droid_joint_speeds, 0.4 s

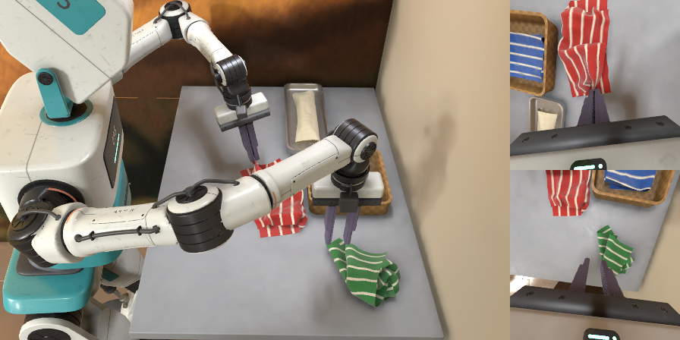R joints 113 20 -112 54 -65 92 -54, 596 -195 132, 0 0 -100, 99 -10 0, 27. L joints 102 45 -95 114 -90 82 -9, 456 156 61, 19 -7 -98, -96 -20 -18, 2. Torso joints 301. Base. Camera 357 -829 938, 8 72 -68, 99 -10 0

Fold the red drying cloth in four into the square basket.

[0.00, 0.00, 0.00, 0.00, 0.00, 0.00, 0.00, 0.79, 0.00, 0.14, 0.02, 0.00, -0.03, -0.04, -0.28, 0.98, 0.000, 0.000, 0.000, 0.000]
